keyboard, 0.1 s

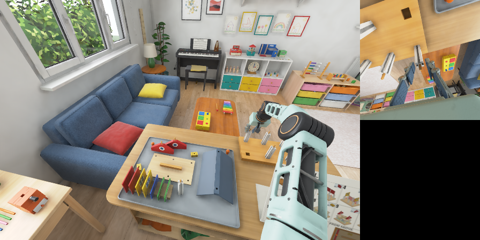R 474 667 707, 9 91 40, -98 0 22, 35. Base. Camera 809, 0 63 77, 100 0 0

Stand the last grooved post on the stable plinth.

> a10 r14 s8 z5
